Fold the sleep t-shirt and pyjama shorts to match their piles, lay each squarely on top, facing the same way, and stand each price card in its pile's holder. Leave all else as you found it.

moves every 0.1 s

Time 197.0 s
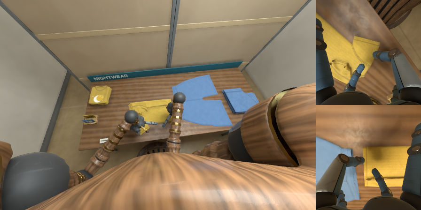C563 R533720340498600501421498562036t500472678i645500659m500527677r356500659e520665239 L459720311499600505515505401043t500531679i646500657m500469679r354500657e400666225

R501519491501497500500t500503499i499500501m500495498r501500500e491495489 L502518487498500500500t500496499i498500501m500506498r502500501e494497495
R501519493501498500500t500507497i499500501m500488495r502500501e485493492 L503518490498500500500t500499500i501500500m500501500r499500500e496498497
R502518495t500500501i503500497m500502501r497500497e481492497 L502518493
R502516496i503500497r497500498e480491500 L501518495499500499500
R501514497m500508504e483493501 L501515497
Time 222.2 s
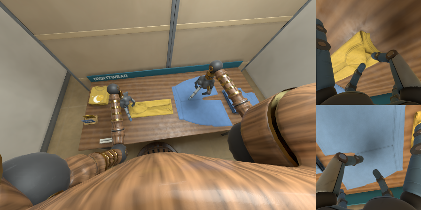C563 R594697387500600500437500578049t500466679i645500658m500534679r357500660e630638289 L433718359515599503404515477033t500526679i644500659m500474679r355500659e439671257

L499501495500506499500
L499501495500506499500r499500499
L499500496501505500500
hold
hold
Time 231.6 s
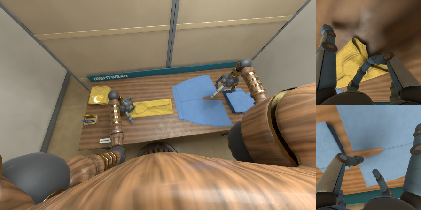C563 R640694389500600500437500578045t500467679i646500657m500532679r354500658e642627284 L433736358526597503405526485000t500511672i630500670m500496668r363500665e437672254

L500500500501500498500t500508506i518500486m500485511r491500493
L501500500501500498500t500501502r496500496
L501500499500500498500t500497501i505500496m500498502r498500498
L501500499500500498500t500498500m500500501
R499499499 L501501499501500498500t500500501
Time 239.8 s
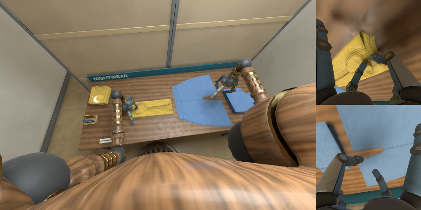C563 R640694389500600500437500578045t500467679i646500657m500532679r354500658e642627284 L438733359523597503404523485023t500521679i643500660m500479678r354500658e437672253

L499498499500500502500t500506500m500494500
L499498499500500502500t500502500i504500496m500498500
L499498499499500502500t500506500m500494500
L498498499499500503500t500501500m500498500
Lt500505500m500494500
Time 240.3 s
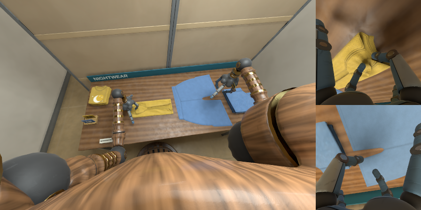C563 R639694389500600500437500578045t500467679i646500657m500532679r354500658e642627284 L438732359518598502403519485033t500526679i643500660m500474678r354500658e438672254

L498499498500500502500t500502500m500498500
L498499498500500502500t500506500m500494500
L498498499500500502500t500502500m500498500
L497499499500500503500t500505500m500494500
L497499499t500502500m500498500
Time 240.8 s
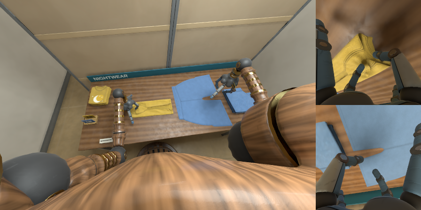C563 R640694389500600500437500578045t500467679i646500657m500532679r354500658e642627284 L437732358514599502402514485045t500532679i643500660m500468678r354500658e438672254

L497499499500500502500t500505500m500495500
L496499499499500502500
L498500498499500502500
L499500498500500501500
hold
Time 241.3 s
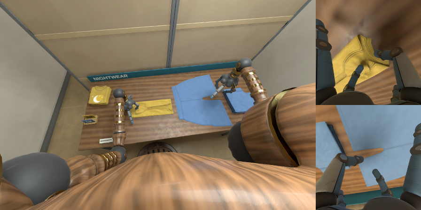C563 R639694389500600500437500578045t500467679i646500657m500532679r354500658e642627284 L436732358511599501402512485053t500536679i643500660m500464678r354500658e438672254

L499499499
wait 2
L499501499
L499503499
L499505499
L499506499
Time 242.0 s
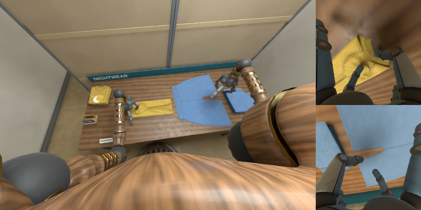C563 R639694389500600500437500578045t500467679i646500657m500532679r354500658e642627284 L436733358511599501402512485053t500536679i643500660m500464678r354500658e438672254

L499507499
L500507499
L500505499
L499503499
L499503499
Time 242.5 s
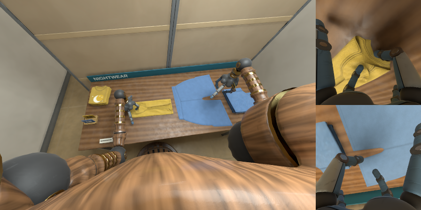C563 R639694389500600500437500578045t500467679i646500657m500532679r354500658e642627284 L435736358511599501402511485052t500535678i643500660m500464678r354500658e438672254

Lt500502501
hold
Lm500499501
L500502499t500501502i503500497m500501501
L501502499t500495498i501500499m500510496r502500502
L501502499500500498500t500486494i498500501m500523490r508500506
L502502499t500477489i495500504m500533482
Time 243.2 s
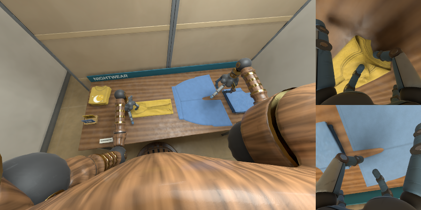C563 R639694389500600500437500578045t500467679i646500657m500532679r354500658e642627284 L436737358511599501402512485037t500530676i641500662m500473675r356500660e438672254

L501500499501500498500t500480490i493500505m500528484r508500506
L501499499t500488494i495500504m500516491r508500506
L501499499t500498501i496500502m500501502r508500505
L501499500500500499500t500518511i513500490m500474516r490500493
L501500500500500498500t500517510i513500490m500475515r488500491
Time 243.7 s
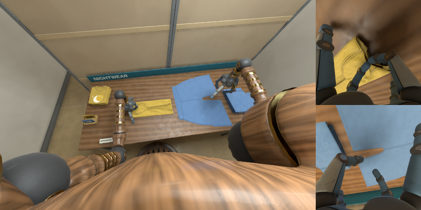C563 R640694389500600500437500578045t500467679i646500657m500532679r354500658e642627284 L437737359514599502402514485005t500516672i632500669m500492668r366500667e438672254

L501500499t500513507i514500489m500479511r488500491
Lt500502503m500494504
L500500499500500499500t500538508i502500498m500509496r499500499
L501501499t500555507i498500501m500518491r501500501
L500502499500500499500t500540507i499500501m500513494r501500501
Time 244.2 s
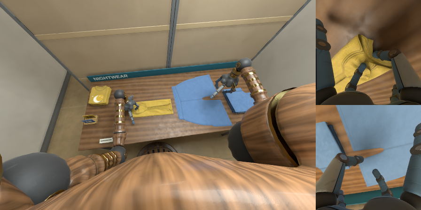C563 R639694389500600500437500578045t500467679i646500657m500532679r354500658e642627285 L438735360515599502402515485038t500539680i643500660m500481674r356500659e438672254

L498507497500500498500t500490499i503500497m500494505r498500498
L498509497t500478497
Lt500478497
Lt500492496i503500497m500506498r499500499
Lt500490494i500500499m500523489r502500501
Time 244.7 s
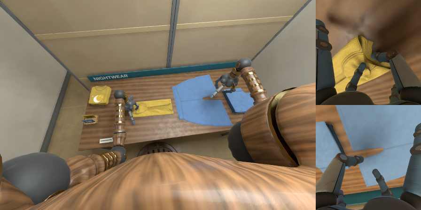C563 R639694389500600500437500578045t500467679i646500657m500532679r354500658e642627284 L438736359516599502402516485028t500525678i642500661m500478678r357500660e438672254

Lt500485491i496500503m500531482r506500505
Lt500488493i493500505m500522487r508500506
Lt500495498i494500504m500507496r506500505
L499500499t500502502i496500503m500496504r505500503
Lt500503503m500494505r502500501
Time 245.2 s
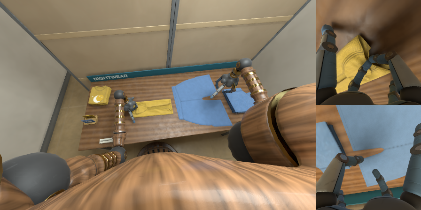C563 R639694389500600500437500578045t500467679i646500657m500532679r354500658e642627284 L438737359517599502403517485000t500516673i628500672m500500667r369500670e438672253

Lt500503503i501500499m500494506r502500501
Lt500500502m500497505r506500504
Lt500500503i502500499m500498505r505500503
Li501500499r501500501
Li502500498m500499502r496500497
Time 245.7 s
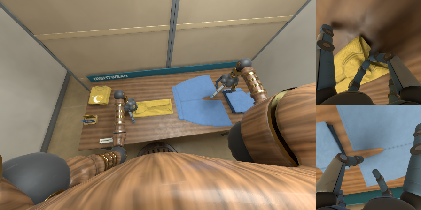C563 R639694389500600500437500578045t500467679i646500657m500532679r354500658e642627284 L439737359517599502403517485004t500517677i630500670m500494675r374500673e438672253

Lt500500501i504500497m500499502r494500495
L499500499t500501501r492500494
Li505500496
Li505500496m500499501r493500495
Li505500496r495500497
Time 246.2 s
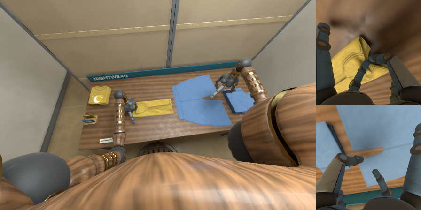C563 R639694389500600500437500578045t500467679i646500657m500532679r354500658e642627284 L439737359517599502403517485003t500516677i635500666m500493677r365500666e438672254

Lt500502502i505500496m500497501r495500496
L499499499t500501502i509500493m500500501r492500493
L499498499t500498502m500504503
L499498499t500497501i506500495
Lt500496501m500507500
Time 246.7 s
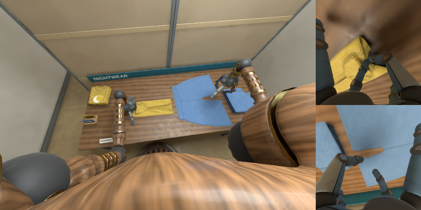C563 R639694389500600500437500578045t500467679i646500657m500532679r354500658e642627284 L438736359517599502403517485002t500515679i645500658m500493682r360500663e438672254

Lt500495500
Lt500494500
Lt500495499
L500500499t500489493i497500502m500518490r496500496
L500500499t500478485i493500506m500536476r499500499
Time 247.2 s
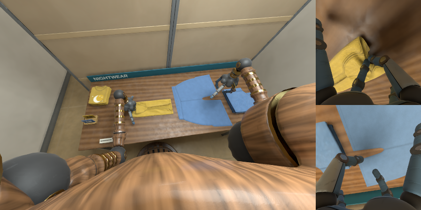C563 R640694389500600500437500578045t500467679i646500657m500532679r354500658e642627284 L438736359517599502403517485000t500512680i645500658m500495682r360500663e438672254

L499498499t500469477i492500506m500548462r503500502
L498495499i492500506r505500504
L497493499i492500506m500542466r505500504
L498491499i492500505r503500502
L498489499500500501500i492500505r502500502
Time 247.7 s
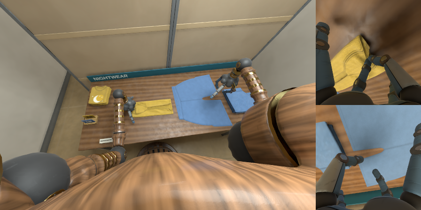C563 R639694389500600500437500578045t500467679i646500657m500532679r354500658e642627284 L438733359517599502403517485000t500513680i633500667m499501679r368500669e438672254

L499488499i492500505r502500501
L500487499500500501500i492500505r502500501
L501486499500500502500i492500504
L503487499i492500504
L504489499499500501500t500475484i493500504m501531478
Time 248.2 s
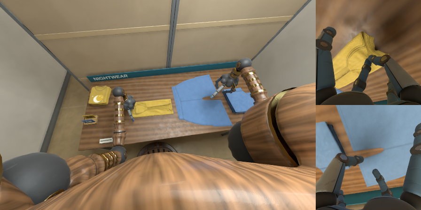C563 R639694389500600500437500578045t500467679i646500657m500532679r354500658e642627284 L438726359514599502402514485000t500513680i621500674m499501679r376500674e438672254

L504491499499500501500t500477485m501523477
L503492499500500501500t500482489i492500504m501517483r499500499
L502494499t500483489i491500504m500517482r502500501
L501496499t500492494i491500504m500510489r503500502
Lt500501499i491500503m500502496r499500500
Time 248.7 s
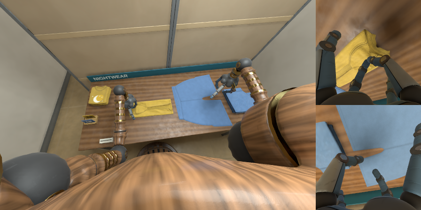C563 R639694389500600500437500578045t500467679i646500657m500532679r354500658e642627284 L440723359513599502402513485000t500508677i610500679m499494678r382500677e439672255

Lt500503501i503500499m501501498r491500494
Lt500502501i513500494r487500492
Li518500492r485500490
Li515500493r486500491
L499501499500500501500t500502501i515500491m500498500r492500495
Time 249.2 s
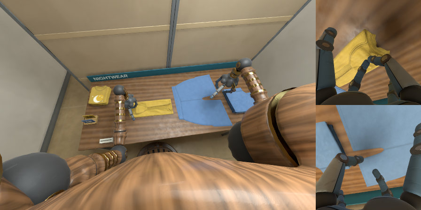C563 R639694389500600500437500578045t500467679i646500657m500532679r354500658e642627284 L440723359513599502402513485000t500511677i623500674m500493677r370500671e439672255

L499502499t500506501i516500489m500492501r487500490
L499502499t500507501i516500489m500489501r491500493
L498502498t500506501i513500491r492500493
L498502498t500504500i508500493m500493501r494500494
L498502499t500505500m500494501
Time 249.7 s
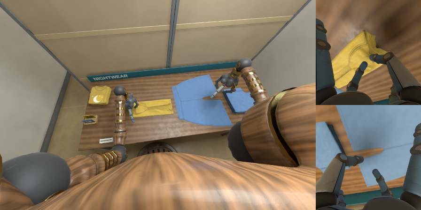C563 R639694389500600500437500578045t500467679i646500657m500532679r354500658e642627284 L440724359512599502402512485016t500518679i644500660m500482678r360500663e439672255

L499502499t500503500i503500497r497500497
L499502499t500504500m500495500r494500495
L498502499i505500496m500497500
L498502499500500501500t500504500i505500496m500496500
hold
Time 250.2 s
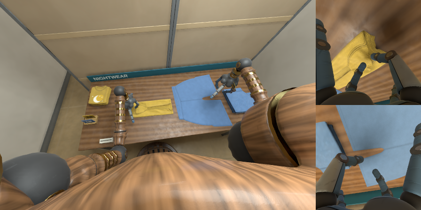C563 R639694389500600500437500578045t500467679i646500657m500532679r354500658e642627284 L439725359511599501402511485028t500524679i645500659m500476679r355500659e439672255

L499501499t500504500i501500499m500496500
L498502499i501500499
L498502498t500504500m500496500
L498502498t500504500m500496500
L499502499t500504500m500495500
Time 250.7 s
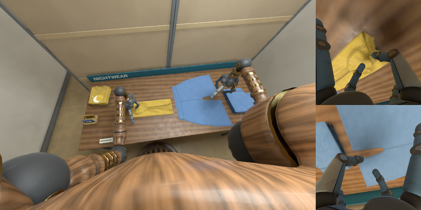C563 R639694389500600500437500578045t500467679i646500657m500532679r354500658e642627284 L439727359511599501402511485038t500529679i645500659m500471679r354500658e439672254

L499502499t500504500m500495500
L498501499t500504500m500496500
L498502499500500501500t500504500m500496500
L499502499t500504500m500496500
L499502499t500504500m500495500
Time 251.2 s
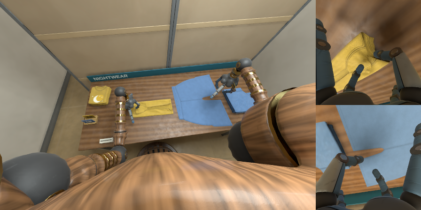C563 R639694389500600500437500578045t500467679i646500657m500532679r354500658e642627284 L438728359510600501402510485051t500535678i645500659m500465679r354500658e439672254

Lt500504500m500495500
L498502499t500504500m500495500
L498502499t500504500m500496500
L498502498t500505500m500496500
L499502498t500504500m500496500
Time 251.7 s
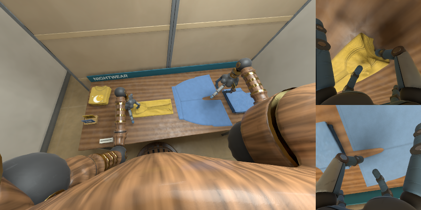C563 R639694389500600500437500578045t500467679i646500657m500532679r354500658e642627284 L438729359510600501402510485064t500542678i645500659m500459679r354500658e439672254

L499502499500500501500t500504500m500495500
hold
hold
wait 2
L499500499
hold
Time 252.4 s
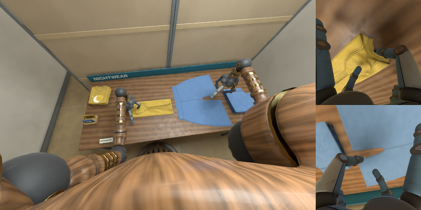C563 R639694389500600500437500578045t500467679i646500657m500532679r354500658e642627284 L438730359509600501402509485072t500546678i645500659m500454679r354500658e439672254

L499501499
L499503499
L499506499
L500508498
L500509498
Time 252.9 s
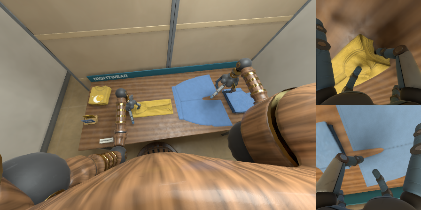C563 R639694389500600500437500578045t500467679i646500657m500532679r354500658e642627284 L438733358509600501402509485072t500546678i645500659m500454679r354500658e438672254

L499509499
L499508499
L500505499
L500502499
hold
Lt500501501
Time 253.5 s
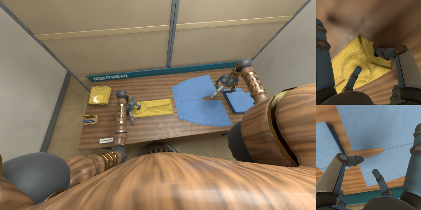C563 R639694389500600500437500578045t500467679i646500657m500532679r354500658e642627284 L438736359509600501402509485072t500546678i645500659m500454679r354500658e438672254

hold
Lt500500501m500501500
L500502500t500497499i501500499m500505499
L501502500t500490497i498500502m500515496r504500503
L502502500500501498500t500482493i495500504m500526490r507500506
L502501499t500478491i492500507m500531485r508500507
L501499499t500479490i491500507m500530484r508500506
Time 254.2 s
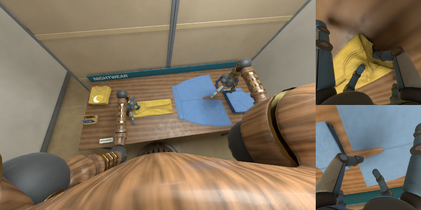C563 R639694389500600500437500578045t500467679i646500657m500532679r354500658e642627284 L439737359510600501402510485032t500528672i638500664m500477670r360500663e439672254

L501499499t500489496i493500505m500514494r508500506
L501499499501500499500t500498502i494500504m500501503r508500506
L502499499t500505506i495500503m500491509r507500505
L502499499500500499500t500507506i499500500m500489509r503500502
Lt500506505i509500494m500487509r493500495
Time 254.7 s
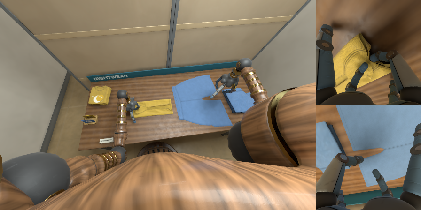C563 R639694389500600500437500578045t500467679i646500657m500532679r354500658e642627284 L440737359511599501402511486018t500522673i629500670m500484670r371500671e438672254

L501500500500500499500t500510504i514500490m500482508r486500489
Lt500527508i515500489m500486506r485500488
L501499499500500499500t500569503
L502500499t500547505m500498502r495500496
L500504498500499499500t500498502m500499501r496500497
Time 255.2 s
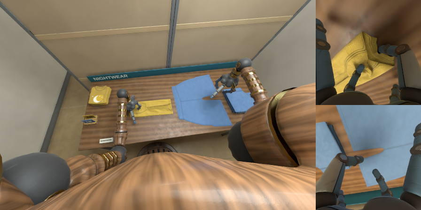C563 R639694389500600500437500578045t500467679i646500657m500532679r354500658e641627285 L441735360512599502402512486077t500564681i645500659m500468679r356500660e439672255

L498508497500499497500t500513498m500503500
L499508497500500496500t500507497
L503507498t500506497m500504500
L501506498500500496500t500498500m500503500
L501505498t500491501m500504500
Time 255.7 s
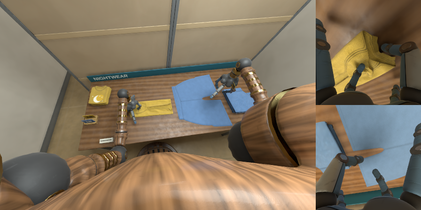C563 R639694389500600500437500578045t500467679i646500657m500532679r354500658e642627285 L442735360512599502402512485073t500564678i645500659m500472679r355500659e439672255

L501505498501500495500t500489501
L502505498t500488500m500504500
L503506498500500494500t500488500
L504506498t500488500m500504500
L503506498501500495500t500489500
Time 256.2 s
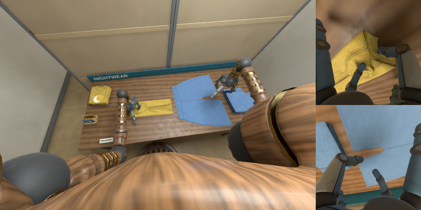C563 R639694389500600500437500578045t500467679i646500657m500532679r354500658e642627285 L443735360515599502402515485054t500549678i645500659m500476679r355500659e439672255

L503505498501500494500t500489501m500504500
L503505498t500490501
L503505499t500490501m500504500
L503504499t500490501
L504504499t500490501m500504500
